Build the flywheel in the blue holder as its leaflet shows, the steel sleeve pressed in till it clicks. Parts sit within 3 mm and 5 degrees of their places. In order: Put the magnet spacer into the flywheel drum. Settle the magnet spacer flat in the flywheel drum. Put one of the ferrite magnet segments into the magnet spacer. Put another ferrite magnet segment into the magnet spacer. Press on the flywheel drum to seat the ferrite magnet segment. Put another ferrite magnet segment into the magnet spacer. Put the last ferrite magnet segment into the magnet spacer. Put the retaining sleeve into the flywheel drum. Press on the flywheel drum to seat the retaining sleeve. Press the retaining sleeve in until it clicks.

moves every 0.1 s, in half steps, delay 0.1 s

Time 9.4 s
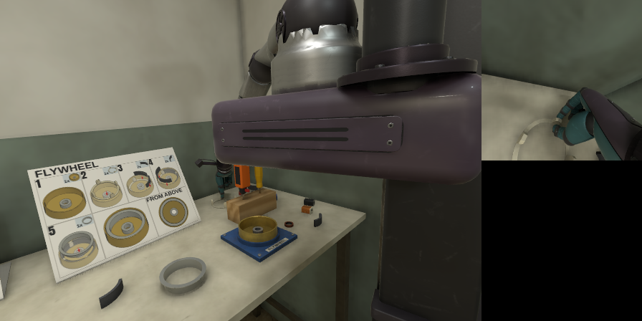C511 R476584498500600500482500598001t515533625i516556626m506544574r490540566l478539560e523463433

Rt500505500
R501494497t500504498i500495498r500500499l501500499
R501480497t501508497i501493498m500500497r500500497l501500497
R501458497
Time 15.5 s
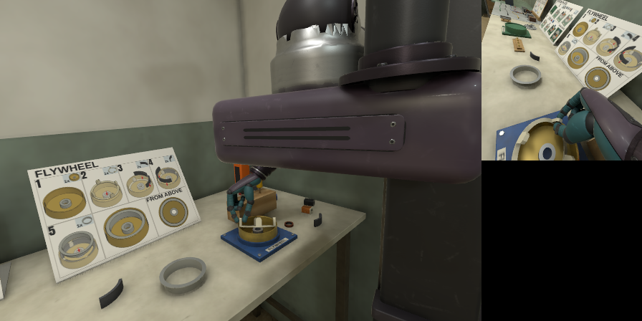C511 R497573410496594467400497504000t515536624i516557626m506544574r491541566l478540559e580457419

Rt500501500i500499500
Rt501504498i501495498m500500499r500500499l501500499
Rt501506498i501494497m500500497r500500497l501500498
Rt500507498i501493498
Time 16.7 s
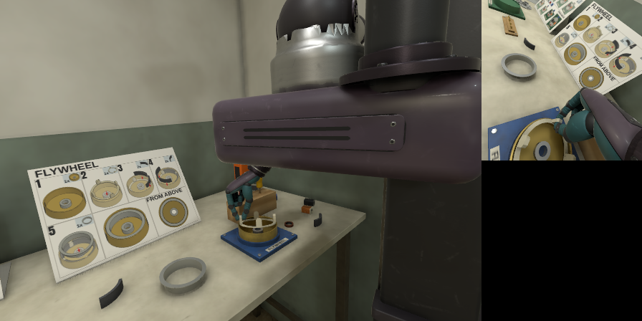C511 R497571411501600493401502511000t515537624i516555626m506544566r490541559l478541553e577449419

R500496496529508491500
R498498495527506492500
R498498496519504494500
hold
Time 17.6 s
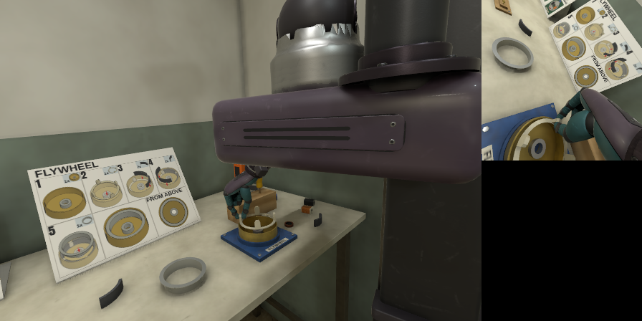C511 R497571411506599510401504516000t515537624i516555626m506544565r490541559l478541553e570447422

hold
R499500498
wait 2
R501502497501502502500
R501504497505502506500
R501506497505504506500
R501508497504502505500
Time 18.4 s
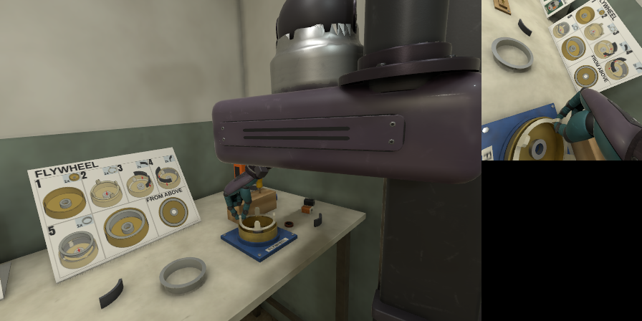C511 R496571411504599511401502517000t515537624i516555626m506544565r490541559l478541553e574450421

R499510498
R500512500
R500512500
R500510500
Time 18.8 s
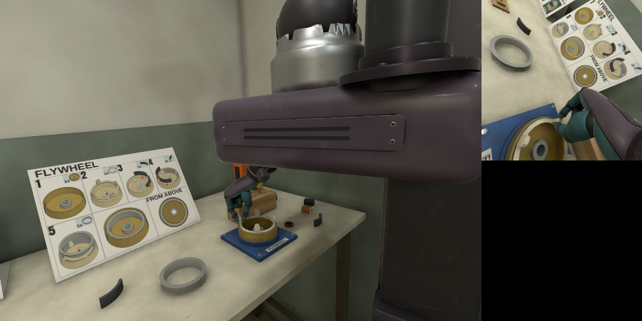C511 R496573411503599513402501517000t515537624i516555626m506544565r490541559l478541553e574452421

R499508498
hold
R501502497
Rt502506499r500501499
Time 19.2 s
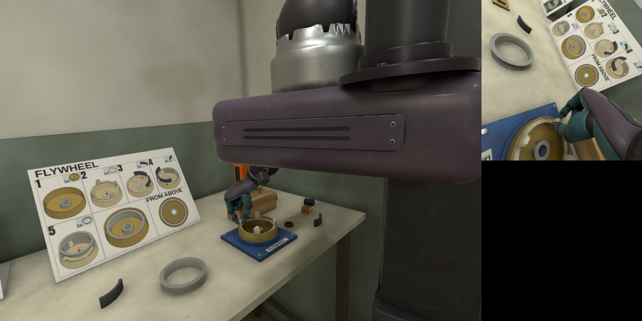C511 R496575411503599512402501518000t515537624i516555626m506544565r490541559l478541553e574454421

hold
hold
R499498498t501504499i501497499
R499496498t500500499i500501500r500499500
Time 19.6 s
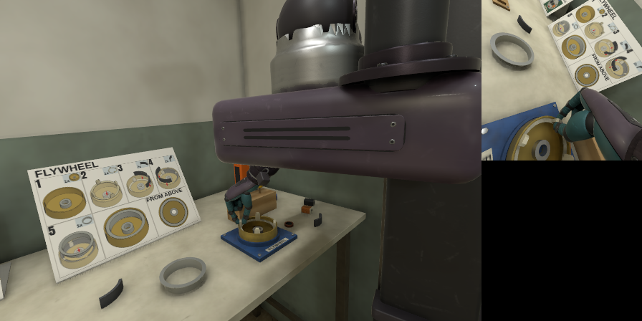C511 R497575411503599513402501518000t516537625i516555626m506544565r490542558l478541553e575454421

R499494498t500498500i500502500
R499492498t500496500i499504500
R499484498t500491500i499510500m500500502r500500502l500500502
R497478499498500501500t500491500m500500505r500498503
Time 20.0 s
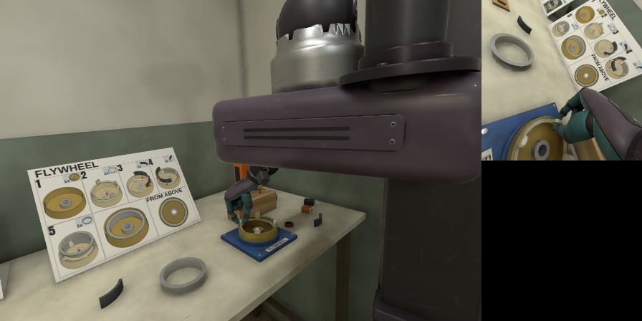C511 R496574411503599513402501518001t515534625i516557626m506544565r490541558l478541553e574453421

R489480505486500504500t500495500i499506500r500498503
R479486507475500507500t499500500m500500505r500498503l500500502
R480492509476500506500t500502500m500499503r500500502l501498504
Rm500500502r500500502
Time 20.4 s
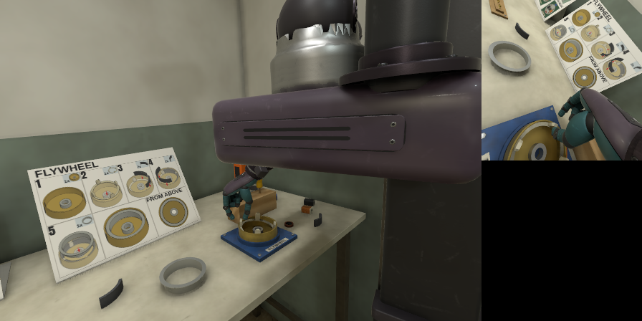C511 R494571411501600503402500517012t515527625i515566626m506544571r490539562l478541556e574450421

Rm500500502r500500502l501499503
Rr500500502
Rl500500501
Rr500501501
R499504498r500501501
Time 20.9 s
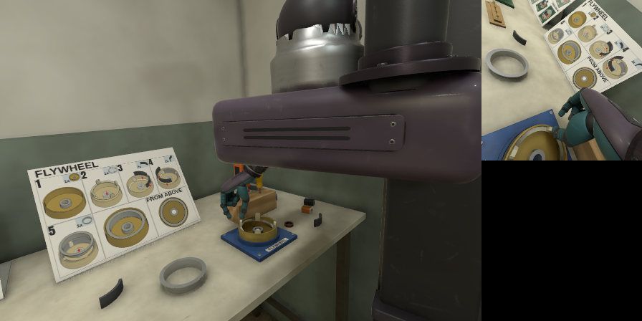C511 R493570412500600500402500517011t515528625i515566626m506543574r490539565l479539559e574450421

R499508498
R499510498
R501510497
R501512497
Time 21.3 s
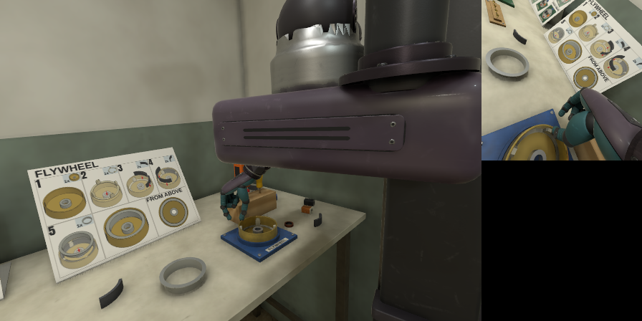C511 R493572412500600500402500517011t515528625i515566626m506543574r490540566l479539560e574451421

R501512497
R499512498
R499512498
R499512498
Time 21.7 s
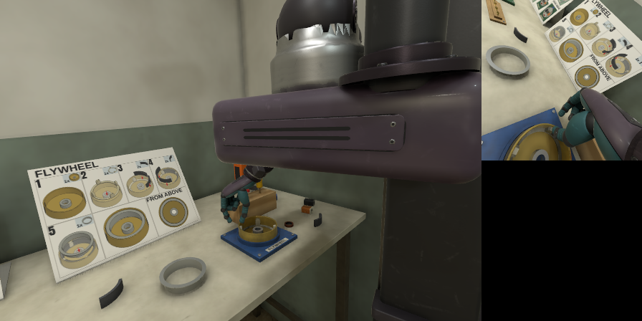C511 R493574412500600500402500517011t515528625i515566626m506543574r490540566l479539560e574454421

R499512498
R501510497
R502510499
R502502499
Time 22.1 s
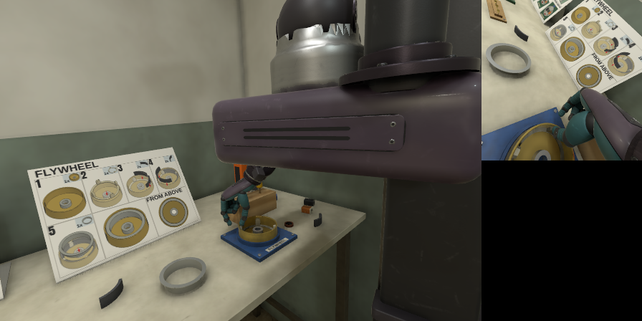C511 R493576411500600500402500517011t515528625i515566626m506543574r490540566l479539560e574455422

R500494500
R499486498
R499486498
R501484497
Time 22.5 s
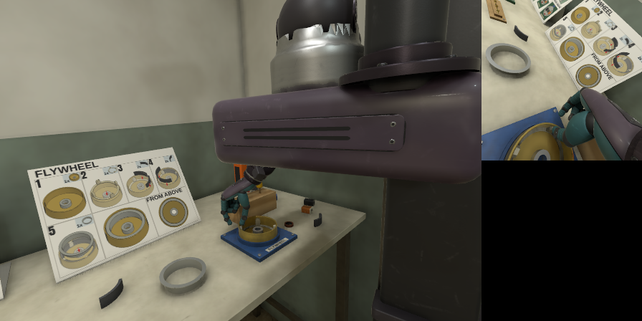C511 R493575412500600500402500518011t515528625i515566626m506543574r490540566l479539560e574454422

R501486497
R499484498
R499486498
R499484498
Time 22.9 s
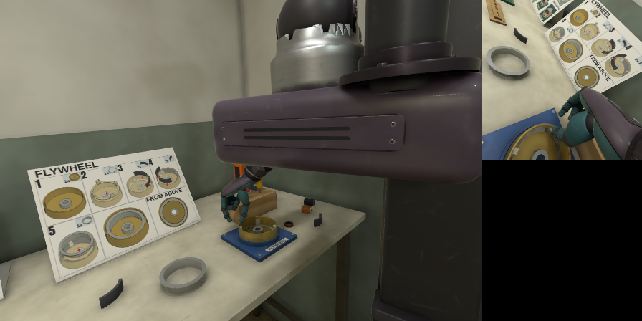C511 R493573412500600500402500518011t515528625i515566626m506543574r490540566l479539560e574452421

R501486497
R501488497
R499492498
hold
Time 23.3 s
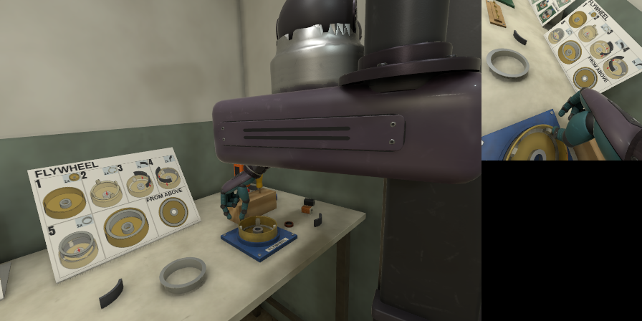C511 R493571411500600500402500517011t515528625i515566626m506543574r490540566l479539560e574450421

hold
hold
Rt500499500i500501500m500500501
Rt500492501i500510501m499501510
Rt500478502i501523502m498511532
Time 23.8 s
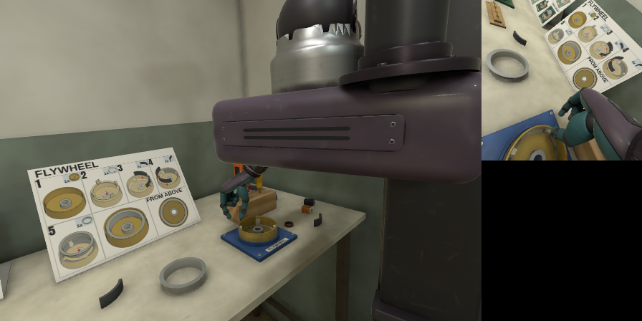C511 R493570412500600500402500517014t515527625i515568626m506543576r490540566l479539560e574449421

Rt500467500i504532500m499540547
Rt500468497i505528497m499553539
Ri506517496m502549518
Ri505507498m502528502
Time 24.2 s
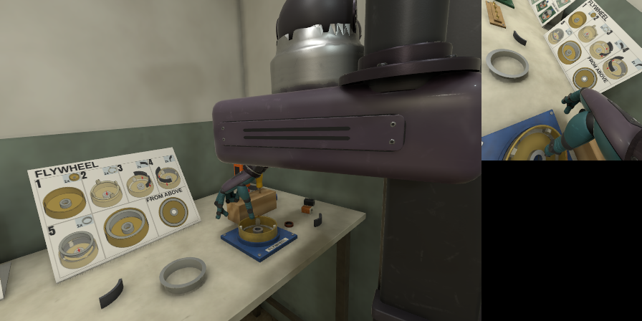C511 R493570412500600500402500517092t515491624i520601626m505594626r490540566l479539560e574449421

Rm501513499
hold
R498492496t500510501i501490500m500488500
R495480494t500511501i500488500m500488500
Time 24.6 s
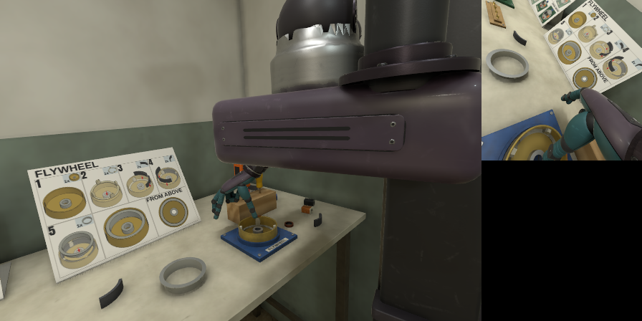C511 R493570411500600500402500517096t515490624i523602626m506603625r490540566l479539560e574449421

R478474479t500514501i500489500m500488500
R450478457500502500500t500512500i500489500m500488500e445492525
R423488436500504500500t500512500i500488500m500488500
R405494422t500513500i500489500m500488500
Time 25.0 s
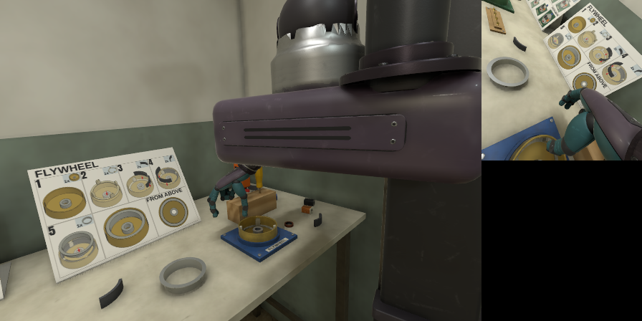C511 R486566406500600500402500519063t515507624i523584626m506585625r490540566l479539560e566447424

R398498416500504500500t500512500i500489500m500488500e368534549
R398498415t500510500i500488500m500488500e364542540
R398500415502504499500t500509500i500493500m500490500e361546532
R399500414502504499500t500508500i500494500m500495500e355550520
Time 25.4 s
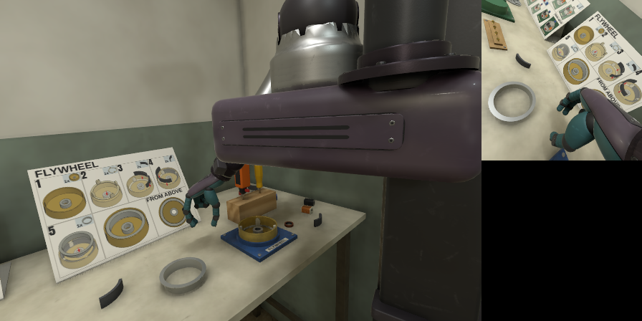C511 R468566391500600500402500521036t515520625i523571626m506571625r490540566l479539560e542454432

R399500412t500503500m500497500e352548508
R399498414500504500500i500499500e357548495
R398500415t500504499i500497499m500496499r500500499l500500499e358546483
R398500415501504502500t500502500i500499500m500499500r499500500l501500500e362548472
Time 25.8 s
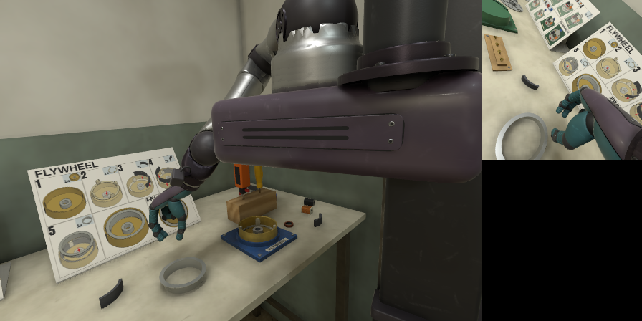C511 R450567376500600500403500523028t515525624i523568625m506568625r490540566l479539559e517462432

R399504414501504502500t500501500m500501500e367546464
R400516416i500501500r500500501l500500501e374552454
R414526427500504500500m500501500e395554453
R442540449e427554461
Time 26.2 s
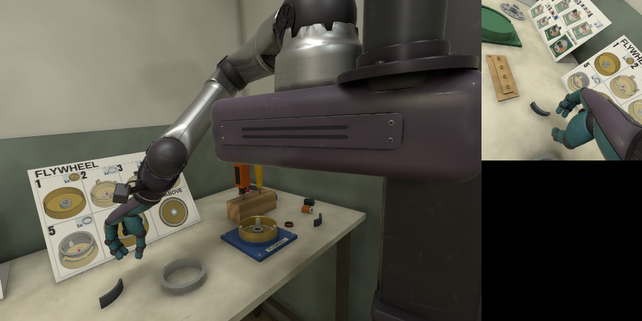C511 R434568363500600500403500525027t515526624i523568625m506568625r490540566l479539560e499468426

R471536474e463540477
R491524491e486526489
R499508498
hold
